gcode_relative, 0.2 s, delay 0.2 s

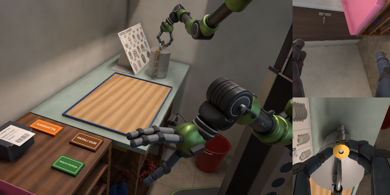R 184 -862 207, -2 0 -100, -95 30 2, 25, tips 0 -23 144, 12 18 146, -12 19 146. L 565 316 294, 92 18 -34, -33 -6 -94, 126, tips 0 75 145, 12 -74 147, -12 -74 147. Base. Camera 673 670 663, -22 -84 -49, -97 19 12

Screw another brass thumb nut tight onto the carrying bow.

T1 G91 G1 X-0.1 Y-0.2 Z-0.2 A-0.1 B0.2 C11.3 S18.0
T1 M100 (thumb) 0.0 5.6 -0.3
T1 M100 (index) 0.0 -3.9 -0.9
T1 M100 (middle) 0.0 -5.2 -0.6
